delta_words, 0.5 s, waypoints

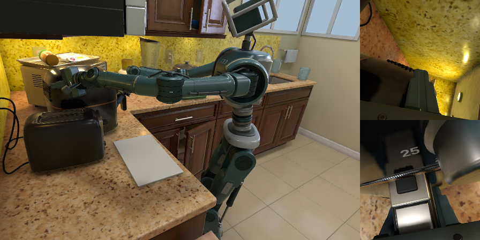R -328 448 1117, -43 82 -37, -65 0 76, 36. L -484 280 846, -92 30 26, -27 -95 13, 0. Base. Camera 549, 3 42 91, 100 -8 0

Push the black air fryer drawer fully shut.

R right 0 close 10 L near 3 tipaway 1 cw 1 B500500500
